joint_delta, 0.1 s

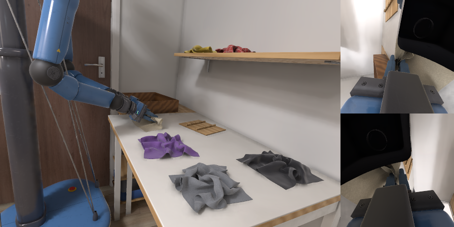R joints -22 -23 94 -74 -29 -5, 451 -175 42, 91 -13 -41, 40 -6 91, 14. L joints -52 -5 80 -69 -42 -5, 468 -53 45, 90 -13 -42, -41 6 -91, 15. Torso joints 704. Base. Camera -46 -1047 336, 55 80 -25, 83 -54 8

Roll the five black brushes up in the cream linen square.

R501499504507500489496 L499499506502497498497
